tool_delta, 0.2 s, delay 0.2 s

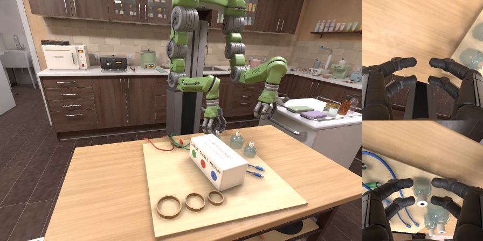R 195 439 817, 16 97 -21, 78 1 63, 28, tips 18 -22 131, 18 22 130, -18 22 131, -18 -22 130. L 437 352 846, 0 100 0, -80 0 -60, 20, tips 18 18 130, 18 -18 130, -18 -18 130, -18 18 130. Base. Camera 479, 2 41 91, 100 -5 0

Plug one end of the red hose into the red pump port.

R489483469502505499499t500500500i500499500m500499499r500500500 L500500500500500500501t500500499i500500500m500500500r500500500 B500500500
